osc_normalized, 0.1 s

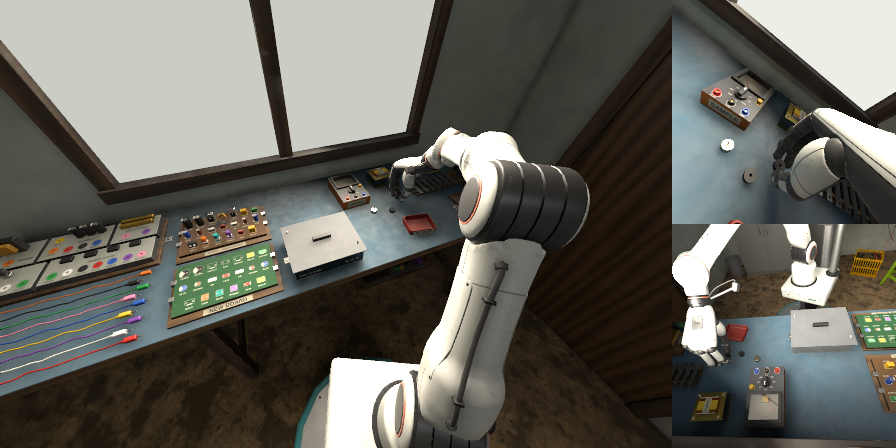R 743 -34 55, 1 1 -100, 90 43 1, 14, tips 21 47 176, 34 85 178, 8 81 177, -15 61 79, -31 59 72. Base. Head 4 45. Camera 23 162 606, 70 5 -71, 8 -100 0

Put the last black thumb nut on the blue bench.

[0.004, -0.006, -0.049, 0.000, 0.000, 0.000, 0.99, 0.000, 0.000, 0.000, 0.000, 0.000, 0.000, 0.000, 0.000, 0.000, 0.000, 0.000, 0.000, 0.000, 0.000, 0.000, 0.000, 0.000, 0.000, 0.000, 0.000]
